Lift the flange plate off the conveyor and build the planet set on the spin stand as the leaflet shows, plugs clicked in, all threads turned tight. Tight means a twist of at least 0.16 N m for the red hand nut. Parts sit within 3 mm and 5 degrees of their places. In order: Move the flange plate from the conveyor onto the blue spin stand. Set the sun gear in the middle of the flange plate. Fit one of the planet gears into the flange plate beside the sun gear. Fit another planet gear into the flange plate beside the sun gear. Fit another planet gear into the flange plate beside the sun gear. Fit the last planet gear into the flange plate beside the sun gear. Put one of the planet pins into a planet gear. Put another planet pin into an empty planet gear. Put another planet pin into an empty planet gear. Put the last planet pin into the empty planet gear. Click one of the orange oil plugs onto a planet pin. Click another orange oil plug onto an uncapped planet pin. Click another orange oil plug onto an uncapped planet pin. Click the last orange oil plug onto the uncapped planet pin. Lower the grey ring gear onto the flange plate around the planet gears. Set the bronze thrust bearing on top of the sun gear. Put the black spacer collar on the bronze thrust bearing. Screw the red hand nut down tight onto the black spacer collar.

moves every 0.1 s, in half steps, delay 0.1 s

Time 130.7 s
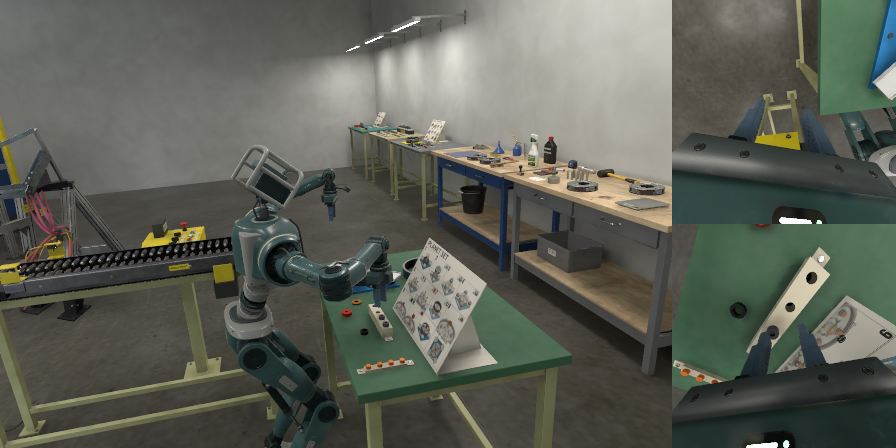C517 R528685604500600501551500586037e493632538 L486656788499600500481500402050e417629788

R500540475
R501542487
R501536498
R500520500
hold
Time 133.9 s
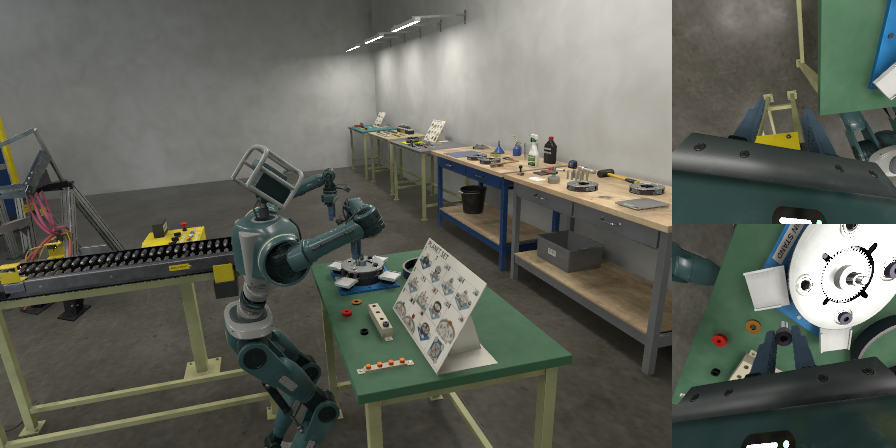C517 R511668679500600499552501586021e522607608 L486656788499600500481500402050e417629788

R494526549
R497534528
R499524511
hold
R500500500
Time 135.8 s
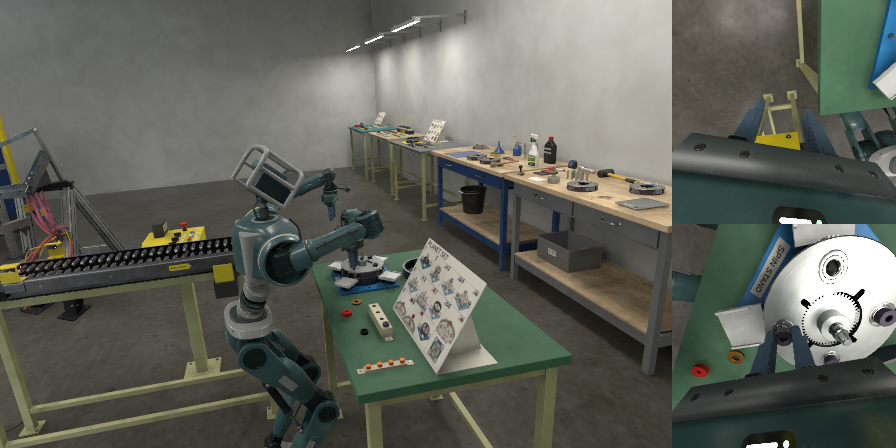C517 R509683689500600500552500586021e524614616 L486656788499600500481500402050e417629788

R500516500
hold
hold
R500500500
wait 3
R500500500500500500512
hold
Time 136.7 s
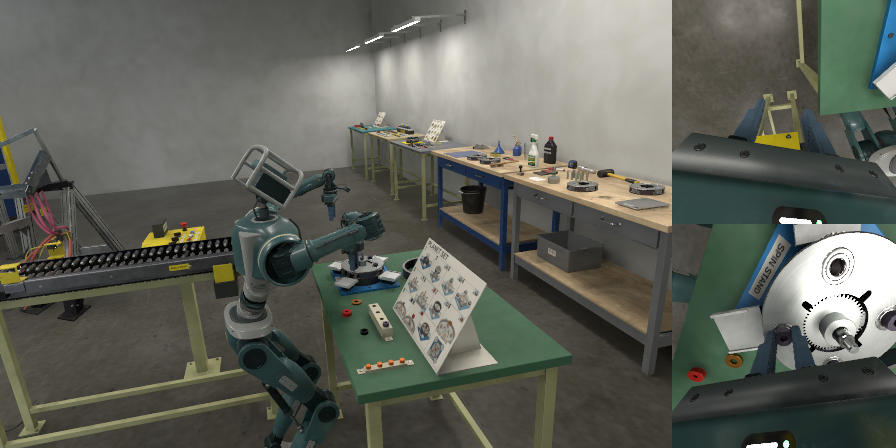C517 R509685689500600500552500586021e524616617 L486656788499600500481500402050e417629788

hold
hold
hold
R500484500
R501466498500500500504
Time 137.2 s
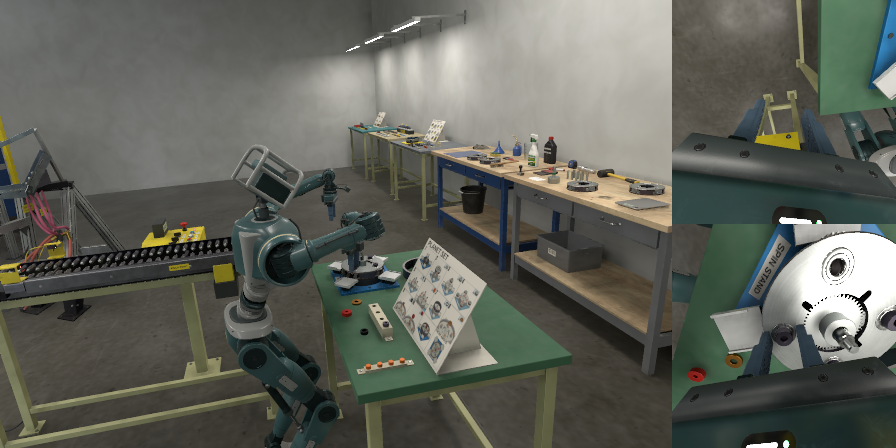C517 R509685689500600500552500586033e524616617 L486656788499600500481500402050e417629788

R505458478
R510462452
R519470421
R525478395
R525488382e492498378
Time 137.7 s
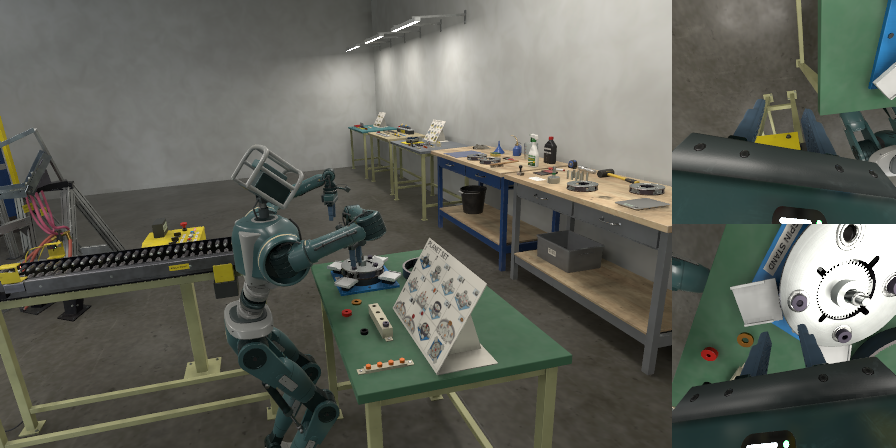C517 R513675673500600500552500586037e524612599 L486656788499600500481500402050e417629788

R526494378e480502375
R526500376
R528504375
R527510373498500499500
R528514375
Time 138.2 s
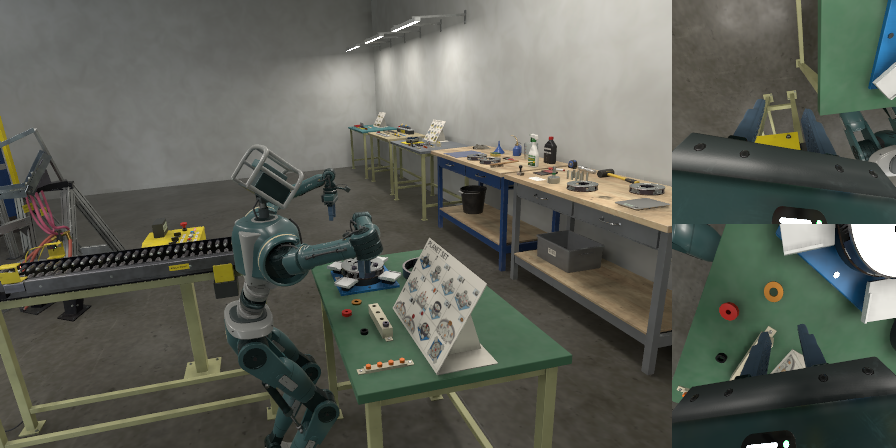C517 R519674643500600501552499586037e518615571 L486656788499600500481500402050e417628788

R528516377e431540392
R528520375e421540401
R526524378
R525526380
R524528391
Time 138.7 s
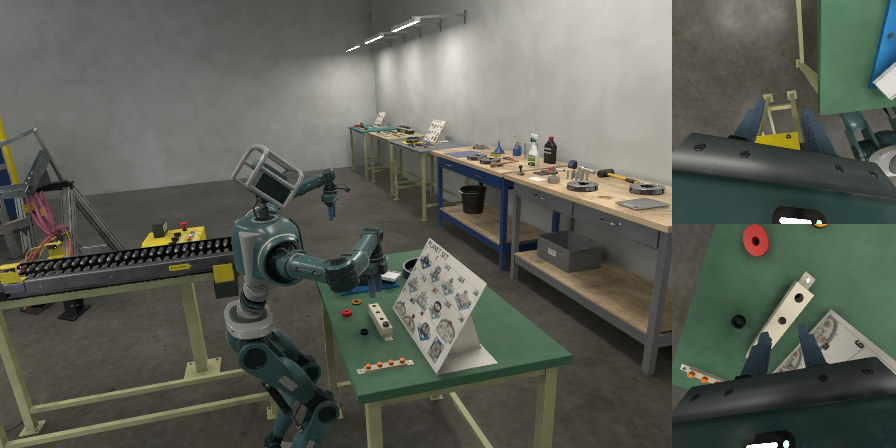C517 R526679610500600501552499586037e498626542 L486656788499600500481500402050e417628788

R522528408
R517528428
R511526448
R509528463
R507534471
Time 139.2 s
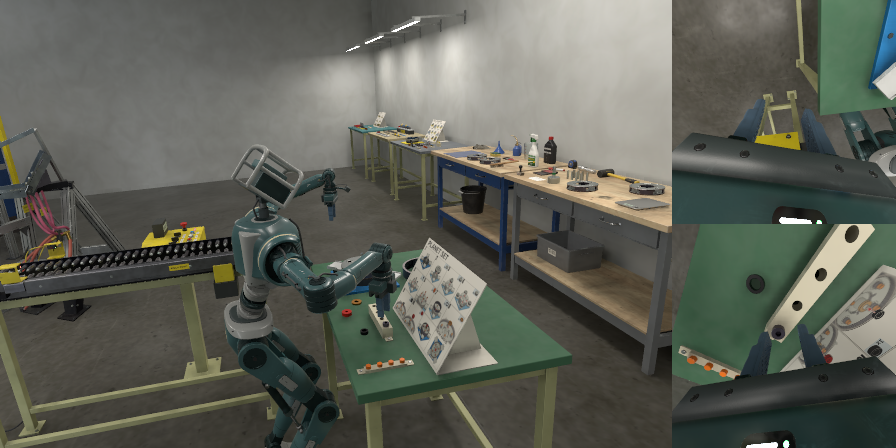C517 R530687590500600500552500586037e483636532 L486656788499600500481500402050e417628788

R506540482
R502540493
R500528500
hold
hold
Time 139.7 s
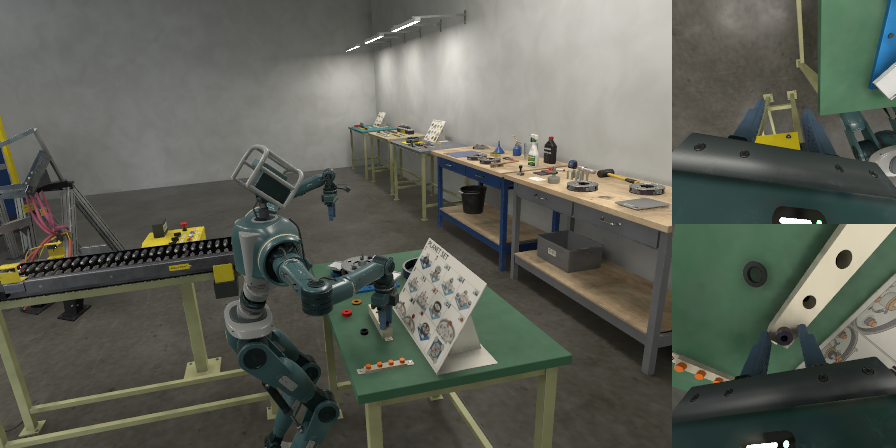C517 R531695586500600500552500586037e480637531 L486656788499600500481500402050e417628788

hold
R498502500500500500463
hold
hold
R500504502
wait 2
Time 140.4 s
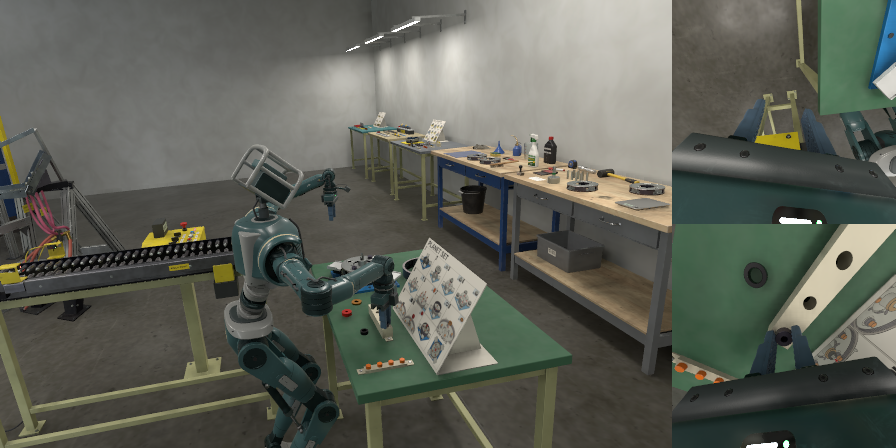C517 R530695586500600500551500586021e480637531 L486656788499600500481500402050e417628788

R500500500
R500478500
R499450502
R497428511
R494420524
R488424557
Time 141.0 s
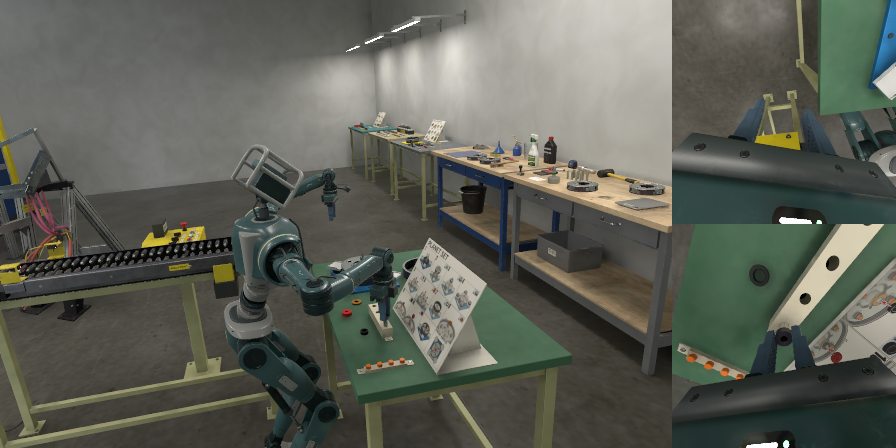C517 R530686587500600500552500586021e481636531 L486656788499600500481500402050e417628788

R483434587e563456536
R478448609e574442547
R476460616
R475472620
R474478624
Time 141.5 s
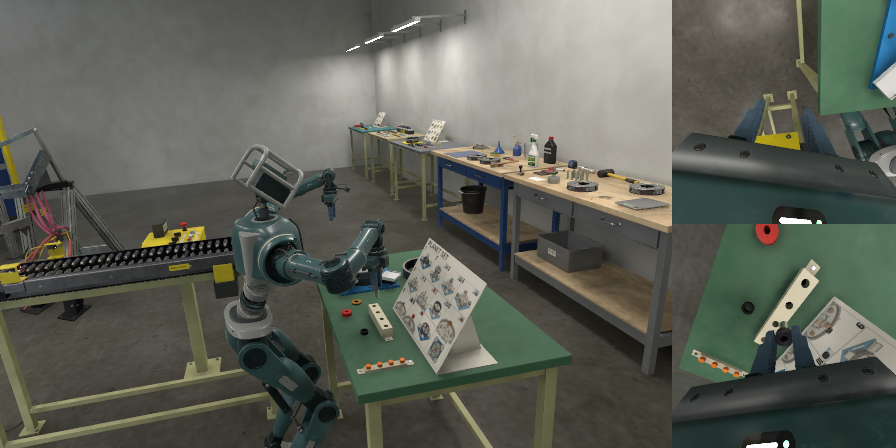C517 R526670611501600499552501586021e497624542 L486656788499600500481500402050e417628788

R475482626
R474484624e562452604
R474488624e551454611
R475492626e542460617
R475494626502500501500e533470622
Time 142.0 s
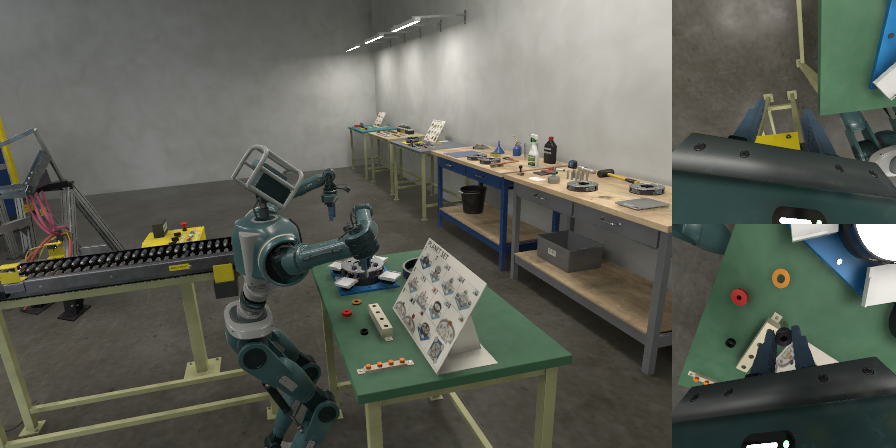C517 R519665644500600499552501586021e516611569 L486656788499600500481500402050e417629788

R475496626e524476624
R473500627
R473504627
R475508626
R476512624
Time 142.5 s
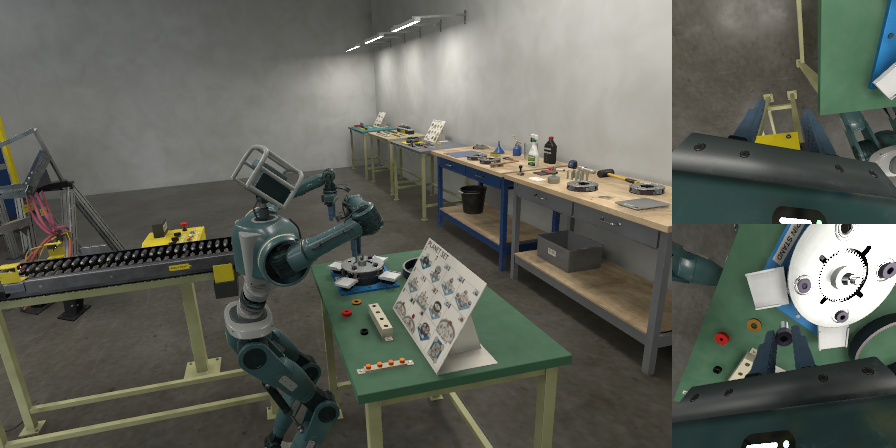C517 R511664681500600499552501586021e521605611 L486656788499600500481500402050e417629788

R479514611e480508608
R483516595e478510590
R487518578e479514571
R489522563e483518556
R494530543502500501500e490520540
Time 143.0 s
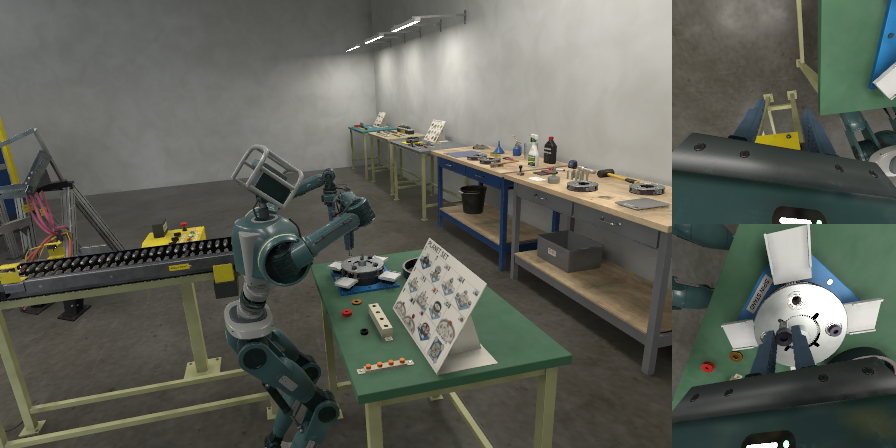C517 R506668705500600499552501585021e517607632 L486656788499600500481500402050e417629788

R496534526
R499522513
R501506504
hold
hold
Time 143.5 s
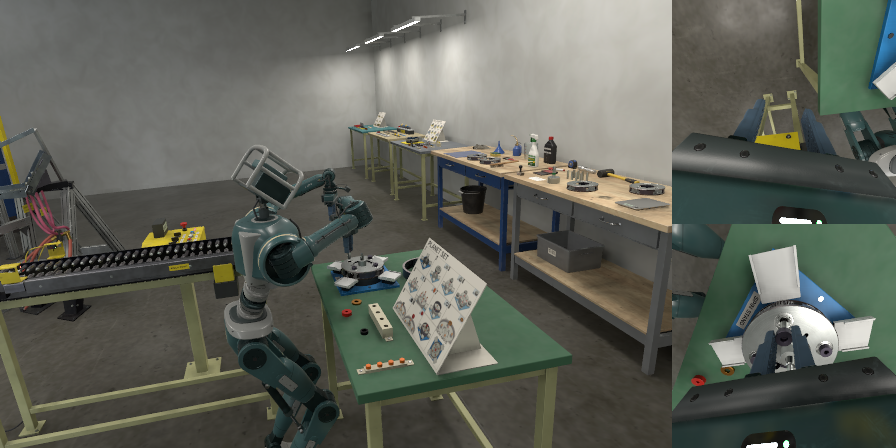C517 R505674712500600500552500586021e515611638 L486656788499600500481500402050e417629788

R502512500
R502524500
R501528498
R500526498
R502528500
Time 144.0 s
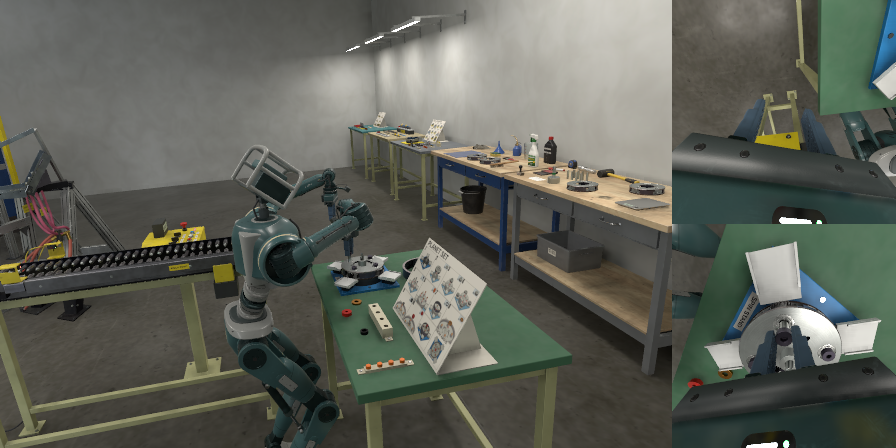C517 R505678712500600500552500586021e516613638 L486656788499600500481500402050e417629788

R502528500
R502528500
R502524500
R502514500
hold
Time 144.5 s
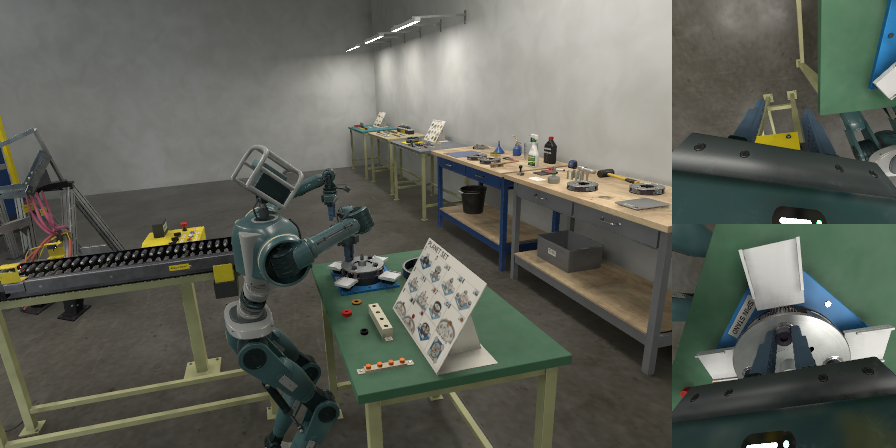C517 R505685712500600500552500586021e517617639 L486656788499600500481500402050e417629788

hold
R500500500
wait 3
R500500500500500500512
L500500500
hold
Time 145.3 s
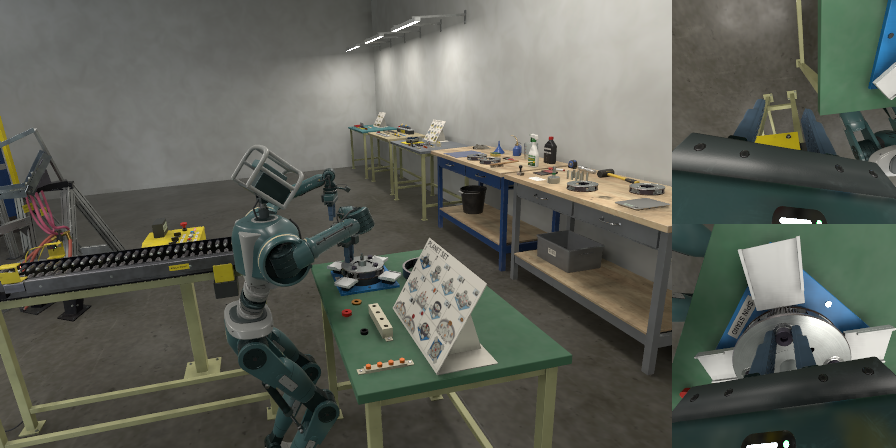C517 R505685712500600500552500586027e517617639 L486656788499600500481500402050e417629788

hold
R502492500
R502470500
R503446489500500500495
R505426470
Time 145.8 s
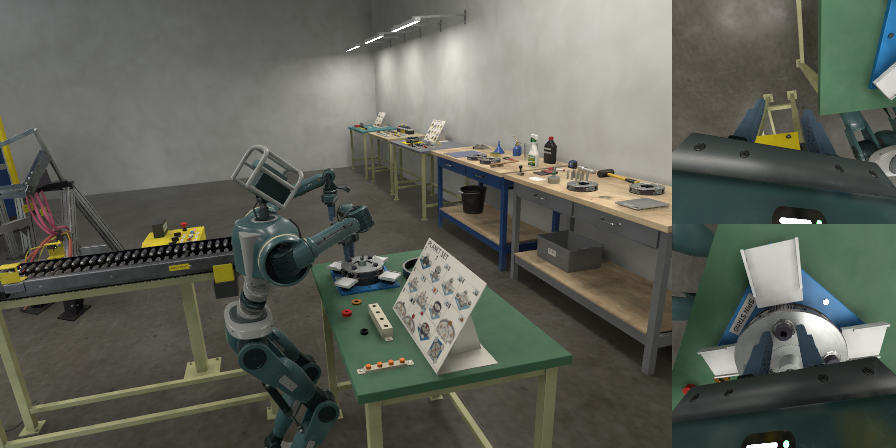C517 R505681711500600500552500586033e516615638 L486656788499600500481500402050e417629788

R512422441500498500500
R518434411500496500500
R524454391500496500500
R525472380498496500500e517480382
R524486376498496500500
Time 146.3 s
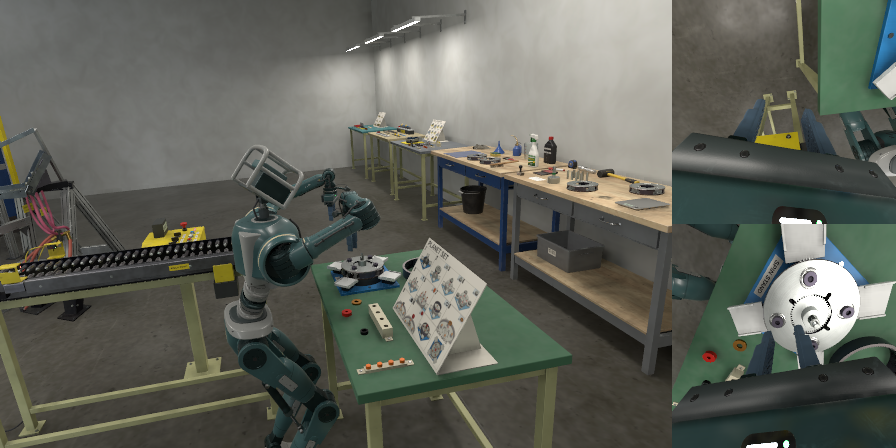C517 R509664690500600501550499587028e520606619 L486656788499600500481500402050e417629788

R525496374
R527502371498496499500
R527506371e484516374
R525510374498496500500e474522373
R525512374e466536375
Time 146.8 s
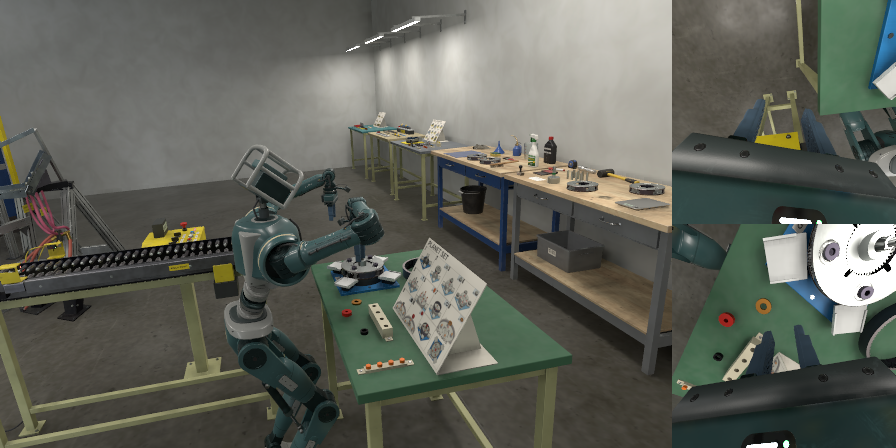C517 R516663656501600501547499588028e520607584 L486656788499600500481500402050e417629788

R525514374498496500500e457544379
R525518374498496500500e444544384
R525520374498496500500e433546391
R527522373498496500500
R525524374498496500500
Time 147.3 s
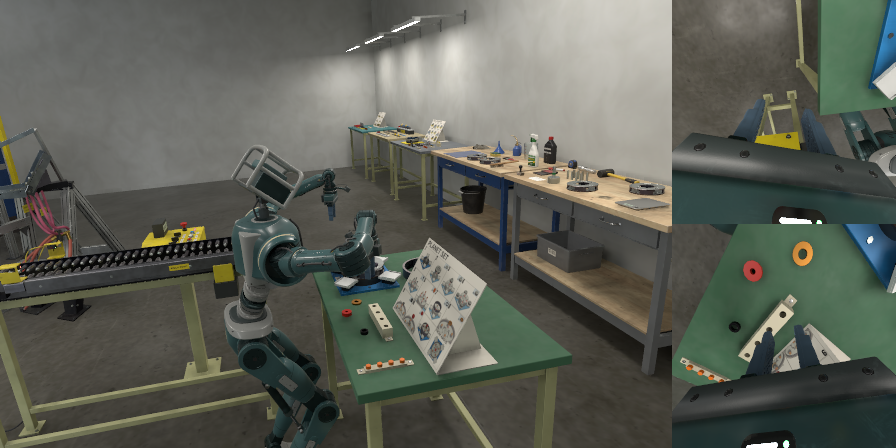C517 R522667622500600501544499590028e506619552 L486656788499600500481500402050e417629788

R524528374
R526530376498496499500
R526532376
R526532376498496500500
R524534376
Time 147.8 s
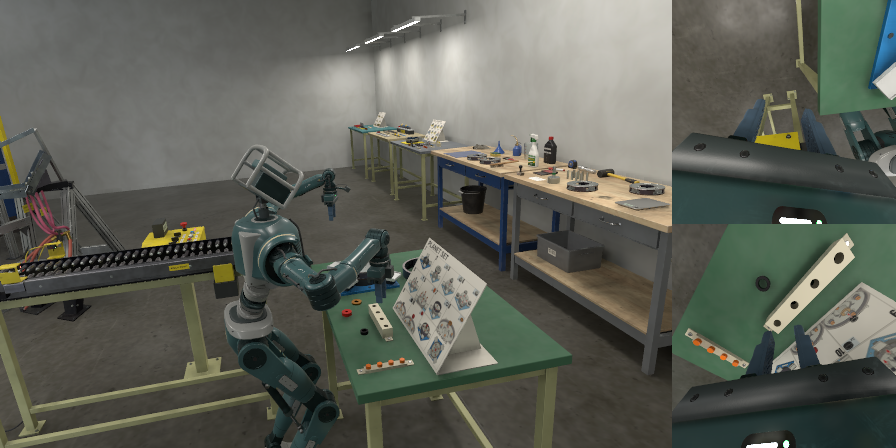C517 R530676586500600501540499592028e480636531 L486656788499600500481500402050e417629788

R524536378498496500500
R524540378e445528485
R523540387498498499500e461526492
R521536404500498498500
R516534419500498500500
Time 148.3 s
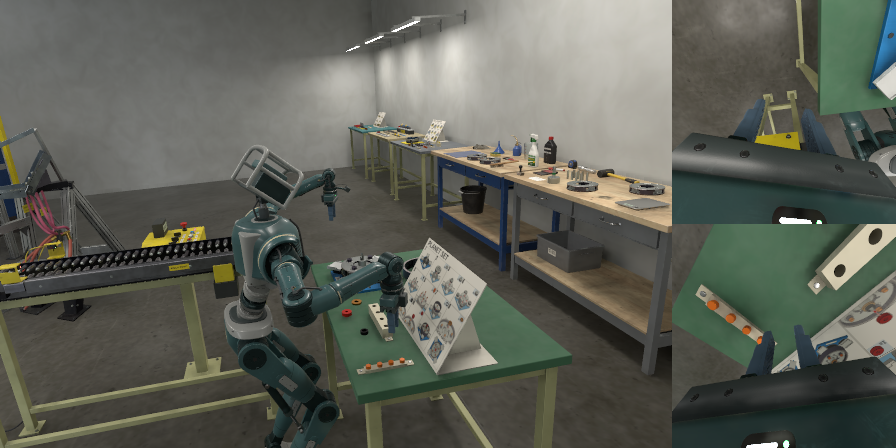C517 R535685558500600501538499593028e468642527 L486656788499600500481500402050e417629788

R514534432498498500500
R511538446
R508540465498498499500
R506534482
R502518493
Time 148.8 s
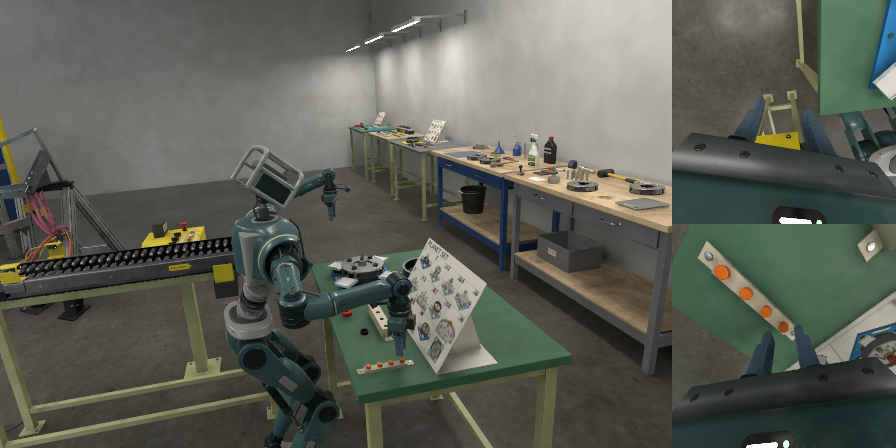C517 R538695544500600500536500593028e465643527 L486656788499600500481500402050e417629788

hold
hold
R500512502
R499524504
R499528504
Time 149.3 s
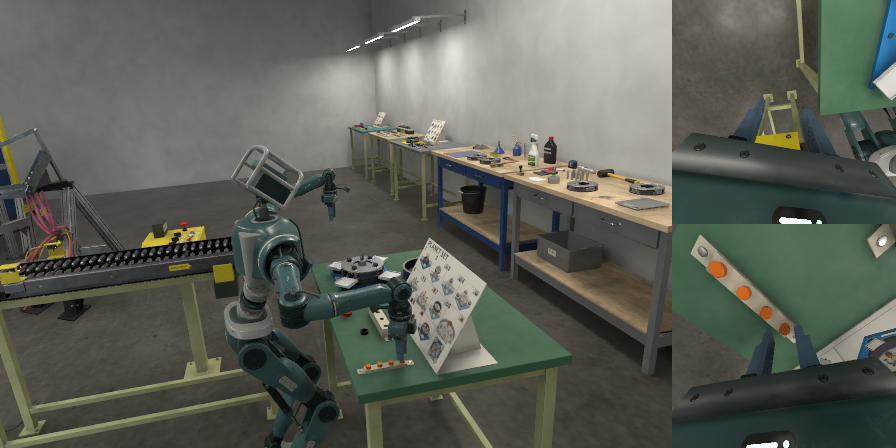C517 R538698543500600500536500593028e464643527 L486656788499600500481500402050e417629788

R500526502
hold
R500504500500500500472
hold
hold
hold
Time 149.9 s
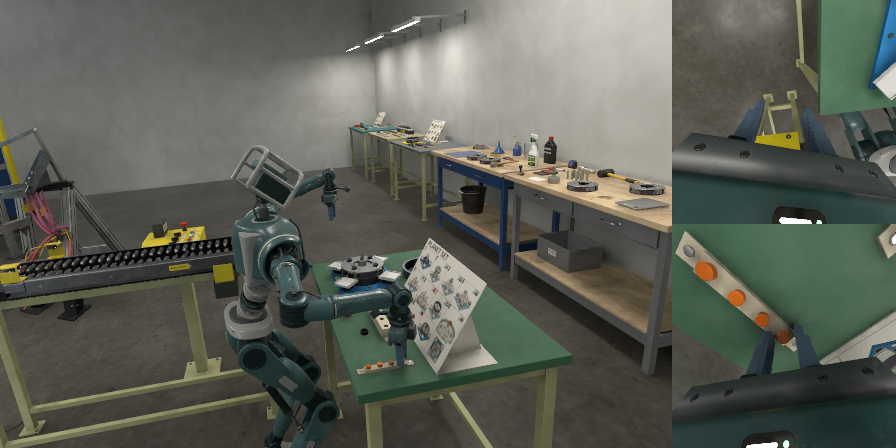C517 R538702544500600500536500593028e465643527 L486656788499600500481500402050e417629788

hold
hold
hold
hold
R500496500
R499480504e498506500
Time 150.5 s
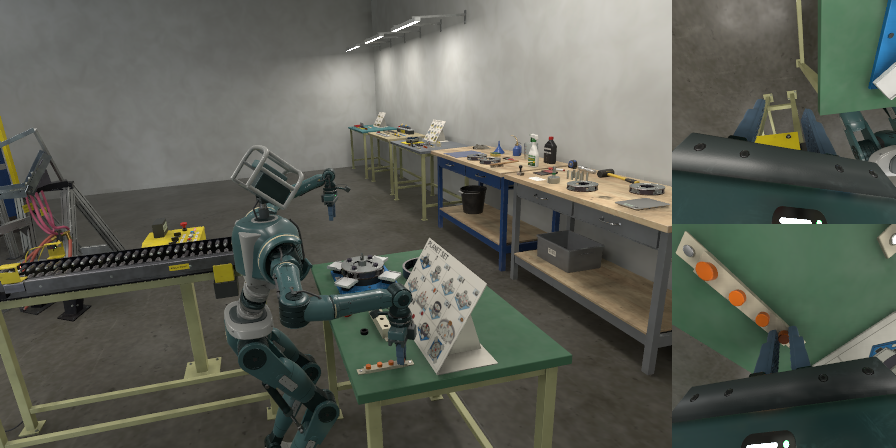C517 R538702544500600500536500593014e465643527 L486656788499600500481500402050e417629788

R500464515e502508501
R498456542
R498454571
R496454596
R496456613
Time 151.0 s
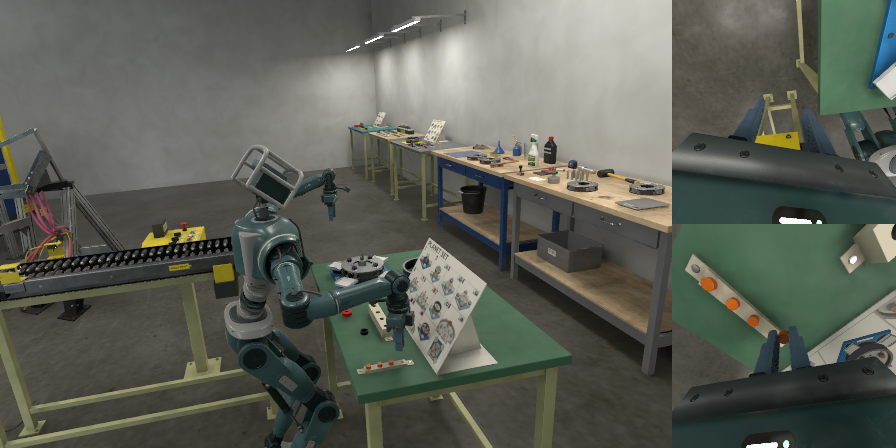C517 R537693552501600500536500593014e467643527 L486656788499600500481500402050e417629788

R495460619
R494464623
R494468623
R494470623
R494470623e581452549
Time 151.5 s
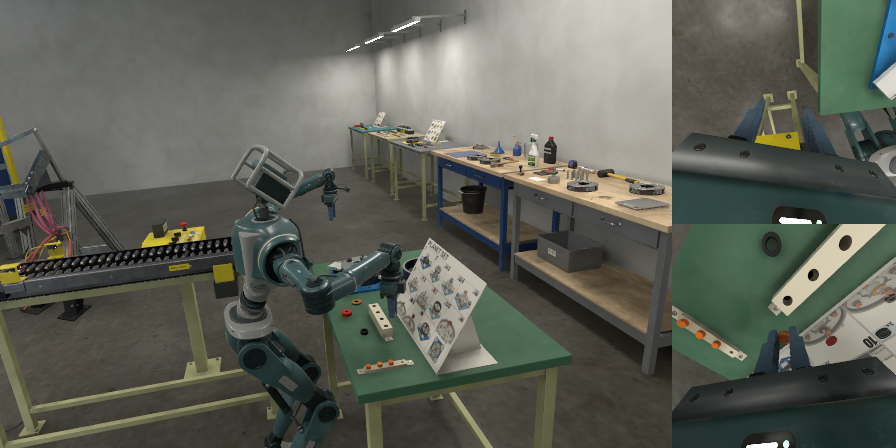C517 R536682584500600499536501593014e483635532 L486656788499600500481500402050e417629788

R494472623
R495474625
R493480628
R495482625
R495484627e566460597
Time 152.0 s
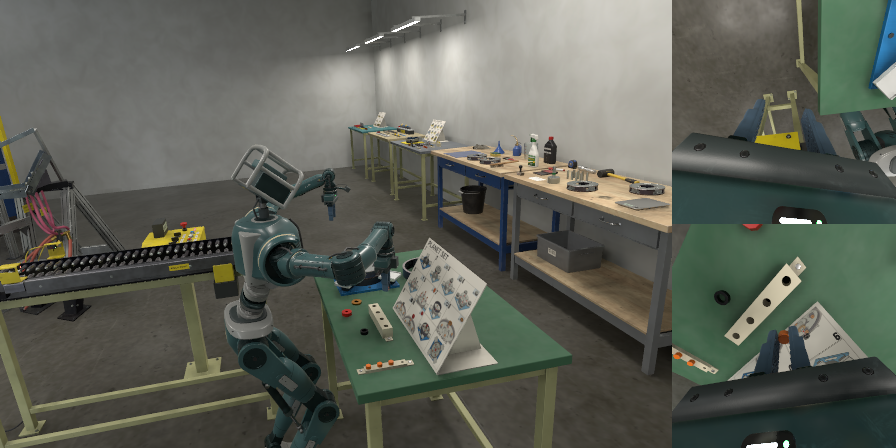C517 R535675621500600499536501593014e509621554 L486656788499600500481500402050e417629788

R495488627e558460605
R495490627
R495492627502500501500
R495494625
R495496627
